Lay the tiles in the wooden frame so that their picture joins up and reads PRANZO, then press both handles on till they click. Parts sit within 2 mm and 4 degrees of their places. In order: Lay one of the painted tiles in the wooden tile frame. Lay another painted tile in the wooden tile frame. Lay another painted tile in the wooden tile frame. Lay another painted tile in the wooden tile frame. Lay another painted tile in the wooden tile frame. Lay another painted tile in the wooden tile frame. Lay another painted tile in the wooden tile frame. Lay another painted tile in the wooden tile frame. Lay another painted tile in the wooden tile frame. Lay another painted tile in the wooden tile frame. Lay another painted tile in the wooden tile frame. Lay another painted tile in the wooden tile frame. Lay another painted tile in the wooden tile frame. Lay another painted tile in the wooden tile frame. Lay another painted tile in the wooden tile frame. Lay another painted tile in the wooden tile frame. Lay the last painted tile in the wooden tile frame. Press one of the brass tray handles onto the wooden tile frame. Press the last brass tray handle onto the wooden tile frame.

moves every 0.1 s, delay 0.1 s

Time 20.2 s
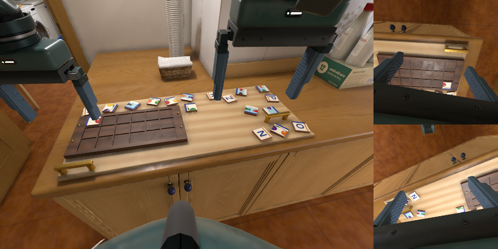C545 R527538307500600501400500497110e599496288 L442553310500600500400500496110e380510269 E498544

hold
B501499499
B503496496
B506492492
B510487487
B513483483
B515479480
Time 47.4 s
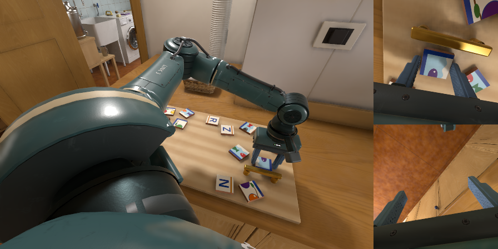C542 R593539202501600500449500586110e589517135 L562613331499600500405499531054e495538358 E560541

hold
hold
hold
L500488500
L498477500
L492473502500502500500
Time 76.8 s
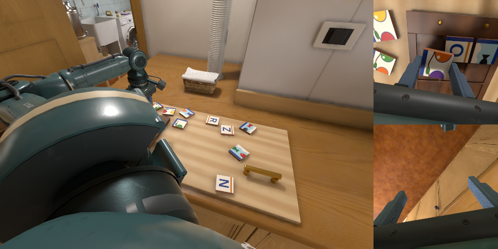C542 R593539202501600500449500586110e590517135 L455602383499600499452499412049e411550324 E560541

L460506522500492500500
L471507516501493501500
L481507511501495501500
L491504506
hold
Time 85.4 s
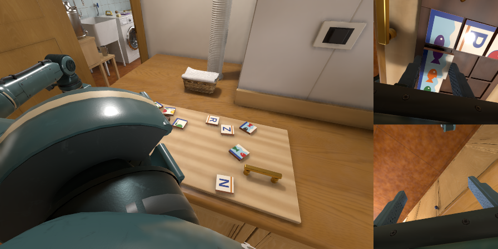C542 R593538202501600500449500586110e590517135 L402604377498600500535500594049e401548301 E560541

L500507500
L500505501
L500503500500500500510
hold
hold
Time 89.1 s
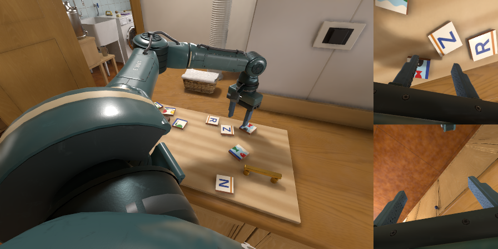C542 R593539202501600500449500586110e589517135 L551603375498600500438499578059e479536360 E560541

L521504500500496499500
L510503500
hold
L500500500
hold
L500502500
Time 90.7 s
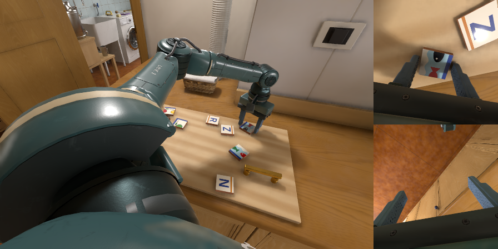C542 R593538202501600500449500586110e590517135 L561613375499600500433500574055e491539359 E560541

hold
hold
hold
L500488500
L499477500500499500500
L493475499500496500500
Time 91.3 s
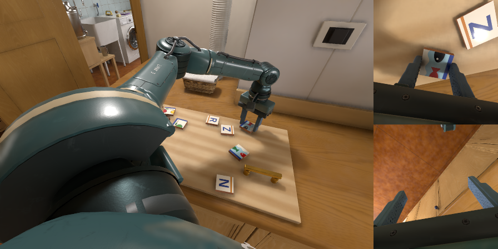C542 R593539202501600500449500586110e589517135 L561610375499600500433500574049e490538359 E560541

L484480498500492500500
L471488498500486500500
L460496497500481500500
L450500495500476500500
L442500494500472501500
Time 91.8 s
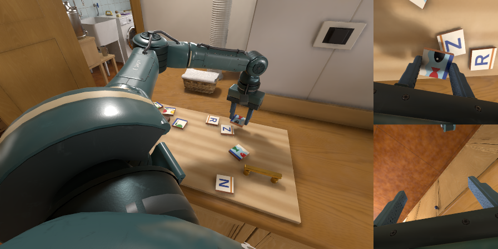C542 R593539202501600500449500586110e589517135 L547602373500600500417500555049e476535360 E560541

L439500494500470501500
L438500494500470501500
L439500494500470500500
L438501494500470500500
L439501494499470501500
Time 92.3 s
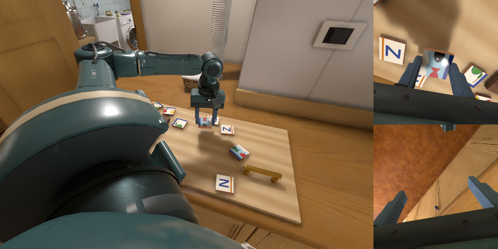C542 R593539202501600500449500586110e589517135 L517602370500600500400500508049e444540353 E560541

L440500494499470501500e450516464
L439500494500470501500e451520458
L439501493500471500500
L438500493500470500500
L438500494500470501500e467511450
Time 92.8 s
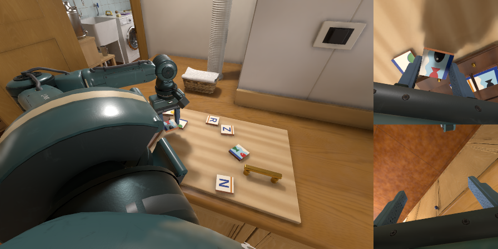C542 R593539202501600500449500586110e590517135 L480603366500600500414500449049e417549332 E560541

L439500494500471501500e473511450
L440501494500471500500e478507451
L446501495500474500500e484503458
L455501495500478501500e490501468
L467504497499484501500e494502478
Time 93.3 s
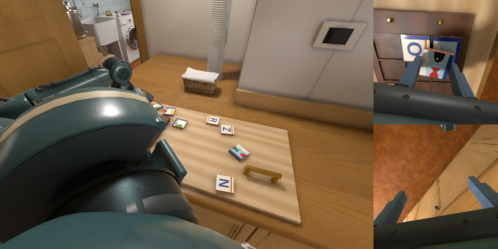C542 R593539202501600500449500586110e590517135 L449603363500600500452500412049e403553306 E560541

L479506498500489500500
L490504499
hold
L500500500500500501500
hold
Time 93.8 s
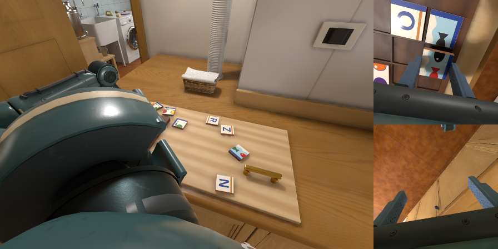C542 R593539202501600500449500586110e590517135 L441605362500600500464500407049e401554298 E560541

hold
L501504500
L501508501
L501509501
L500507500
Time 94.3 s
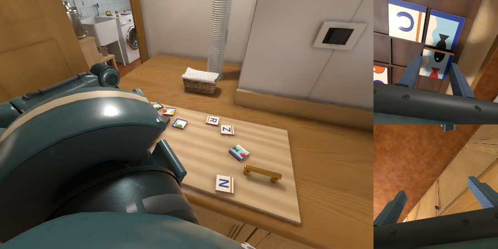C542 R593539202501600500449500586110e589517135 L441607362499600500464500407049e401554299 E560541

L500504500
L500502500500500499510
hold
hold
hold
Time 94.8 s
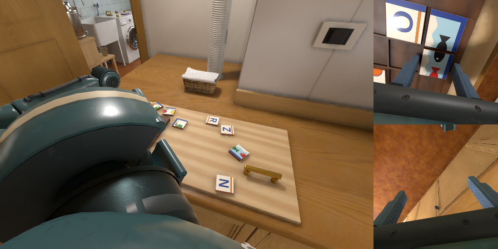C542 R593539202501600500449500586110e589517135 L441609362500600500464500407059e401555298 E560541

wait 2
L500490500
L501482500e499489503
L508486498500501501500e499485506
L516493496500502501500e500488508
L527498495500504500500e503497513
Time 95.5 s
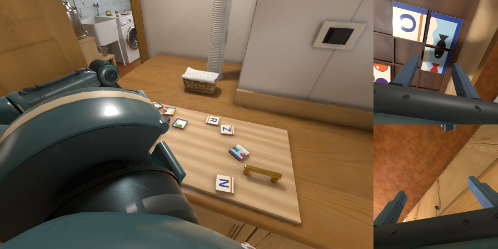C542 R593539202501600500449500586110e590517135 L443603362499600500464500407059e401551300 E560541

L538500493500506499500
L549500491500508500500
L557500490500509500500
L558500490499510500500e519498544
L559500489499510500500e527498549
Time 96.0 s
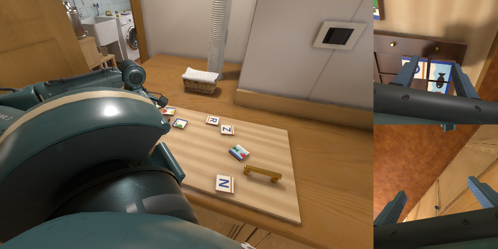C542 R593539202501600500449500586110e590517135 L462603358499600501454500411059e405549313 E560541

L559500489500510500500e533496550
L560499489500510499500
L559499489500509499500
L559500489500509500500
L559500489500510500500
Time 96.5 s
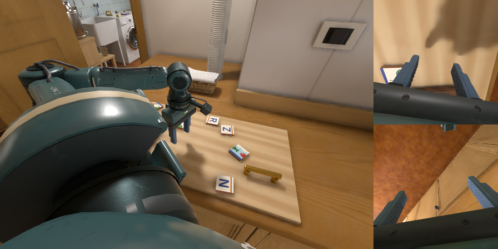C542 R593539202501600500449500586110e590517135 L497603352499600500437500422059e423545340 E560541

L560500489500510499500
L559500490500509499500
L558499489500509500500
L552499490500509500500e556490514
L543500492500507499500e547490507
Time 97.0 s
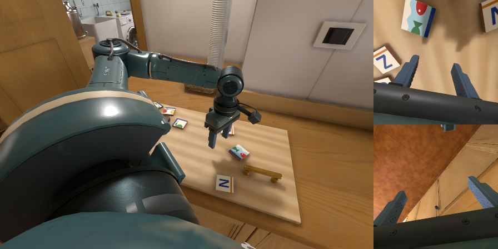C542 R593539202501600500449500586110e590517135 L526603347499600500426499433059e457538358 E560541

L532502495500505499500e532494504
L521504496500504499500
L511503498
hold
hold
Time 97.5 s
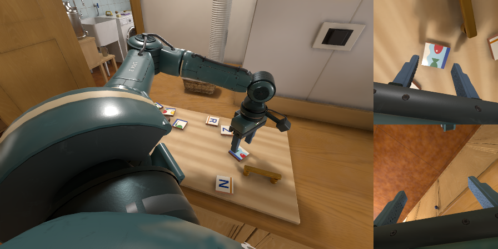C542 R593539202501600500449500586110e589518135 L545605343499600500419499442059e473537360 E560541

hold
hold
L500513500
L500524500
L499522500
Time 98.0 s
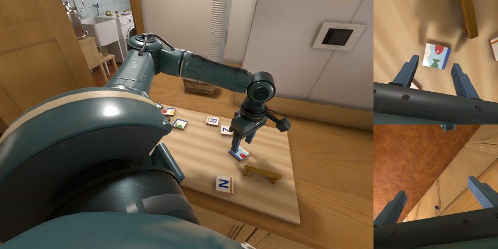C542 R593539202501600500449500586110e589518135 L545607344499600500419500442059e473537360 E560541

L500513500
L500506500
hold
hold
L500500500500500500483
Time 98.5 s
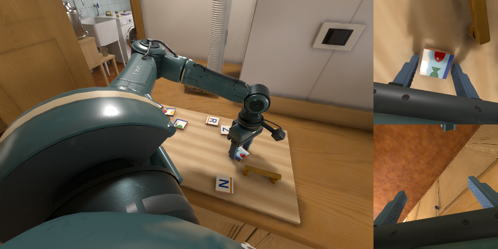C542 R593539202501600500449500586110e589518135 L545614343499600500419500442059e474539360 E560541

hold
hold
hold
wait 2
L500488500
L499477500
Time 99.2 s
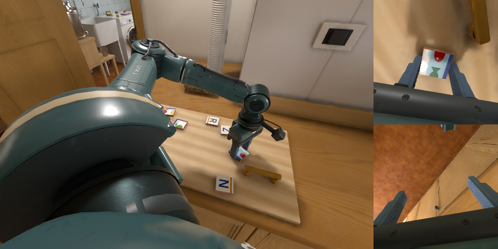C542 R593539202501600500449500586110e589518135 L545614343499600500419500442049e474539360 E560541

L492473501500499500500
L483476503500497501500
L472485506499496500500
L462495509500494500500
L452500510500493500500
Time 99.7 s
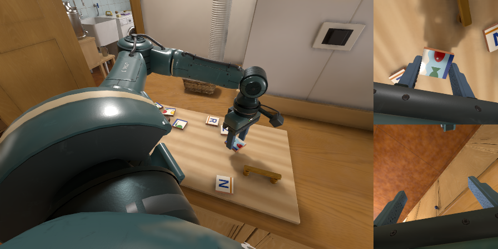C542 R593539202501600500449500586110e589518135 L538602345499600500421499439049e465537359 E560541

L444500512500492501500
L441500512500492501500
L441501512500491501500e440515467
L440501512500491500500e442519461
L441500512500492500500e449519457
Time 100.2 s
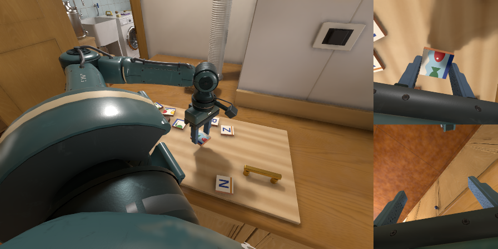C542 R593539202501600500449500586110e589518135 L508602351499600500431500428049e433542348 E560541

L440500513500492501500
L441500512500491501500
L441500512500491501500
L441500513500491501500e473506455
L440500513500491500500e479505457
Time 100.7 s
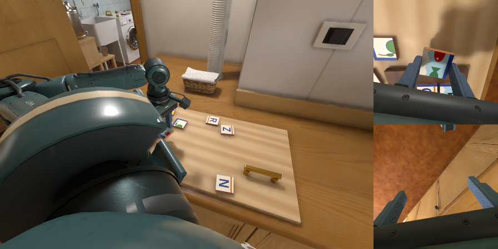C542 R593539202501600500449500586110e590517135 L479601357499600500442500418049e410549322 E560541

L440501513500492500500e484504461
L442500512501492501500e488502466
L443500512501491501500e491501471
L448503511500492501500e494500479
L457505510500494500500
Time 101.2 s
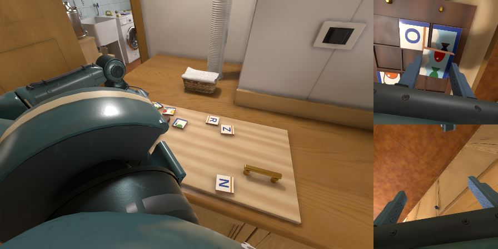C542 R593539202501600500449500586110e590517135 L444601364499600500458500409049e401551302 E560541

L469506507500496500500
L479507505500497500500
L490505502
hold
hold
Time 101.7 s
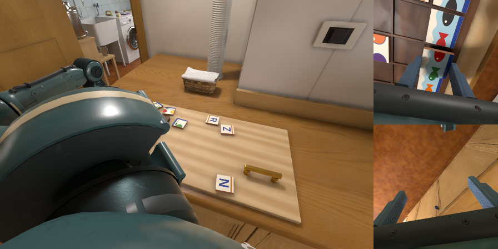C542 R593538202501600500449500586110e590517135 L428604367499600499464499407049e400551297 E560541

hold
hold
hold
L501499501
hold
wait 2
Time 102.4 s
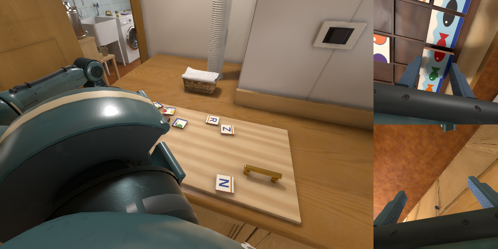C542 R593538202501600500449500586110e589517135 L428604367499600500464499407049e400551298 E560541

L499505500
L499510500
L499510500
L500507500
L500504500
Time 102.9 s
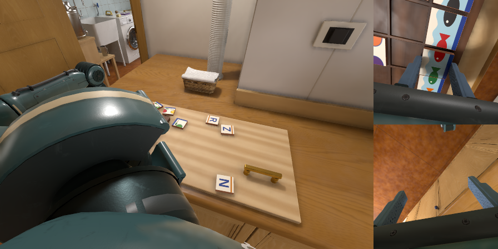C542 R593538202501600500449500586110e590517135 L428608367499600500464499407049e400551297 E560541

L500503500500500500510
hold
hold
hold
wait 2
L500490500
